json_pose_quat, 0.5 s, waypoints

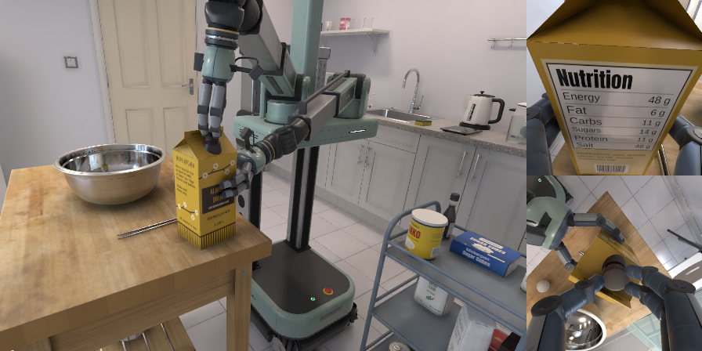R 433 -645 255, -6 -8 -99, 79 -62 0, 23, tips 0 -20 145, 12 21 146, -12 19 146. L 405 -638 129, 19 -95 -23, -98 -20 0, 88, tips 0 53 146, 12 -52 146, -12 -52 147. Camera 985 -902 386, -77 53 -36, 55 83 5
{"right": {"position": [0.433, -0.645, 0.255], "rotation": [0.024, 0.898, 0.437, -0.048], "gripper": 0.023, "thumb": [0.000, -0.020, 0.145], "index": [0.012, 0.021, 0.146], "middle": [-0.012, 0.019, 0.146]}, "left": {"position": [0.405, -0.638, 0.129], "rotation": [0.393, 0.606, -0.496, 0.482], "gripper": 0.088, "thumb": [0.000, 0.053, 0.146], "index": [0.012, -0.052, 0.146], "middle": [-0.012, -0.052, 0.147]}}

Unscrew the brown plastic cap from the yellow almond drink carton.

{"right": {"position": [0.433, -0.644, 0.266], "rotation": [0.033, 0.898, 0.436, -0.043], "gripper": 0.008, "thumb": [0.000, -0.005, 0.139], "index": [0.012, 0.007, 0.142], "middle": [-0.012, 0.007, 0.142]}, "left": {"position": [0.406, -0.637, 0.127], "rotation": [0.393, 0.607, -0.496, 0.481], "gripper": 0.073, "thumb": [0.000, 0.018, 0.142], "index": [0.012, -0.021, 0.144], "middle": [-0.012, -0.021, 0.144]}}
